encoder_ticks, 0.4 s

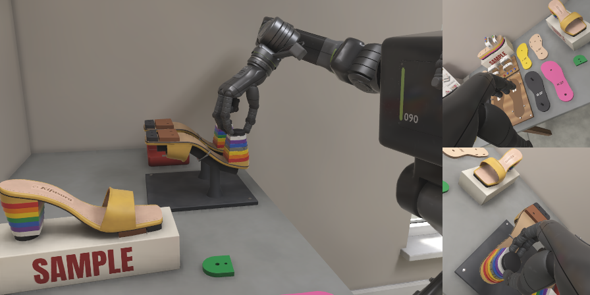R joints 132 66 -113 138 71 -72 70, 404 -217 164, 1 -1 -100, 100 9 1, 28, tips 16 25 124, 24 68 125, 6 68 125, -10 40 62, -21 40 56. L joints 119 71 -58 133 100 -107 63, 325 264 315, 0 0 -100, -100 0 0, 96, tips 15 12 123, 21 -106 124, 4 -106 125, -13 -107 122, -28 -104 102. Torso joints 215. Base. Camera 708 534 343, -32 -91 -27, -94 33 1
3555,2800,764,3619,2861,1234,2845,28,16,25,124,24,68,125,6,68,125,-10,40,62,-21,40,56,3407,2851,1392,3562,3182,831,2761,96,15,12,123,21,-106,124,4,-106,125,-13,-107,122,-28,-104,102,215,0,0,2048

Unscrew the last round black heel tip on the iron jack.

3508,2891,784,3498,3168,1428,2120,13,14,36,122,23,62,124,6,62,123,-10,41,58,-21,41,53,3405,2852,1390,3564,3180,833,2761,96,15,12,123,21,-106,124,4,-106,125,-13,-107,122,-28,-104,102,216,0,0,2048
